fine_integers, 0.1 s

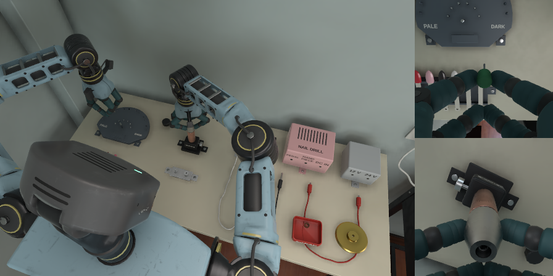R 525 58 102, 0 0 -100, -43 90 0, 18, tips 19 -17 108, 19 17 108, -19 5 103, -19 -6 103. L 439 291 215, 0 0 -100, 0 -100 0, 8, tips 18 12 130, 19 -12 131, -19 -6 130, -19 6 130. Base. Camera -12 -194 901, 53 19 -83, 31 -95 -2
52507,5830,10187,6942,-30594,20,1835,1854,-1737,10805,1857,1718,10827,-1857,532,10342,-1857,-558,10347,43877,29115,21468,-31391,-16,-52,769,1825,1213,13005,1857,-1176,13066,-1857,-554,12993,-1857,561,12991,0,0,0

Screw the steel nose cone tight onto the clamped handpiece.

52729,4601,10121,-2858,-31309,64,335,1855,-634,10183,1857,11,9532,-1857,18,9915,-1857,-40,9937,43849,29092,21492,-31377,-17,-54,0,1821,419,12704,1957,226,12466,-1857,609,12383,-1857,-603,12381,5,3,-1
